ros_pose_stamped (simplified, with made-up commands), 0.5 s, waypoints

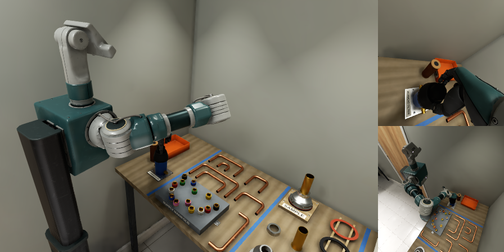R 464 24 1009, -2 0 -100, 73 68 -1, 57, tips 15 11 124, 23 83 126, 6 82 125, -10 40 66, -22 39 60. Base. Camera -329 -690 1711, 73 50 -47, 59 -81 5
pose: {position: {x: 0.4645, y: 0.0240, z: 1.0086}, orientation: {x: -0.400, y: -0.916, z: 0.004, w: 0.008}}
gripper: {position: 0.0566}
thumb: {thumb_x: 0.0150, thumb_y: 0.0109, thumb_z: 0.1244}
index: {index_x: 0.0233, index_y: 0.0826, index_z: 0.1256}
middle: {middle_x: 0.0060, middle_y: 0.0824, middle_z: 0.1254}
ring: {ring_x: -0.0099, ring_y: 0.0400, ring_z: 0.0661}
little: {little_x: -0.0216, little_y: 0.0394, little_z: 0.0595}
base: {forward: 0.0000, left: 0.0000, turn_left: 0.000}

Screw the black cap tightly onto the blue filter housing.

pose: {position: {x: 0.4645, y: 0.0237, z: 1.0093}, orientation: {x: -0.404, y: -0.915, z: 0.007, w: 0.007}}
gripper: {position: 0.0410}
thumb: {thumb_x: 0.0151, thumb_y: 0.0187, thumb_z: 0.1244}
index: {index_x: 0.0233, index_y: 0.0735, index_z: 0.1256}
middle: {middle_x: 0.0060, middle_y: 0.0733, middle_z: 0.1254}
ring: {ring_x: -0.0100, ring_y: 0.0401, ring_z: 0.0662}
little: {little_x: -0.0208, little_y: 0.0393, little_z: 0.0588}
base: {forward: -0.0001, left: 0.0000, turn_left: 0.000}
